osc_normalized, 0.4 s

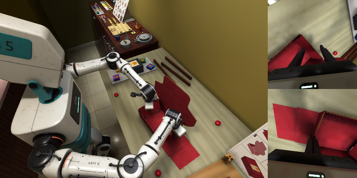R 613 -134 17, 16 7 -98, -37 93 1, 2. L 517 77 75, 10 35 -93, 21 91 36, 70. Base. Camera 382 -483 874, 6 67 -74, 97 -21 -11

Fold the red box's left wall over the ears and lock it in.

[0.000, 0.000, 0.000, 0.000, 0.000, 0.000, 1.00, 0.061, -0.041, 0.040, 0.304, -0.105, -0.316, -0.09, 0.000, 0.000, 0.000]
